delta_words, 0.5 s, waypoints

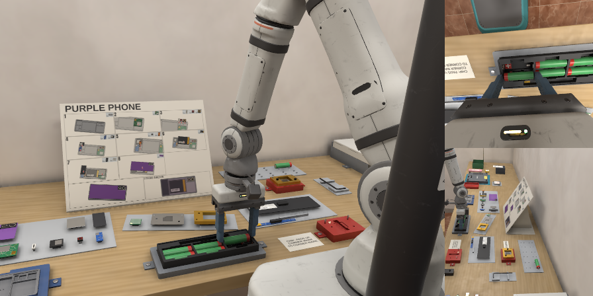R 53 458 753, 1 100 -1, -93 0 -37, 69. Camera 1299, 1 32 95, 100 -5 0

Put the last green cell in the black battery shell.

R right 5 up 16 away 12 cw 4 open 1
